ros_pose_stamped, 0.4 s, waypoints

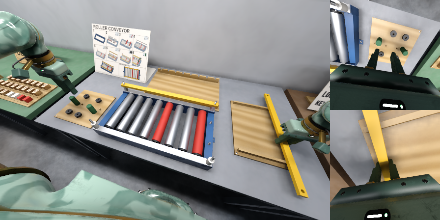R 499 -400 20, 0 -1 -100, 0 100 -1, 21. L 396 515 155, 0 0 -100, 1 100 0, 33. Base. Head 17 52. Camera 176 22 470, 59 18 -78, 30 -95 0
right_pose: {position: {x: 0.4986, y: -0.4001, z: 0.0196}, orientation: {x: 0.001, y: 1.000, z: -0.006, w: 0.000}}
right_gripper: {position: 0.0214}
left_pose: {position: {x: 0.3963, y: 0.5154, z: 0.1546}, orientation: {x: -0.003, y: -1.000, z: 0.000, w: 0.002}}
left_gripper: {position: 0.0329}
base: {forward: 0.0000, left: 0.0000, turn_left: 0.000}
head: {pan: 0.302, tilt: 0.902}

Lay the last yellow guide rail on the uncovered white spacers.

right_pose: {position: {x: 0.4991, y: -0.4000, z: 0.0281}, orientation: {x: 0.001, y: 1.000, z: -0.006, w: 0.002}}
right_gripper: {position: 0.0004}
left_pose: {position: {x: 0.3955, y: 0.5156, z: 0.1549}, orientation: {x: -0.003, y: -1.000, z: 0.000, w: 0.002}}
base: {forward: -0.0002, left: 0.0000, turn_left: -0.001}
head: {pan: 0.300, tilt: 0.902}
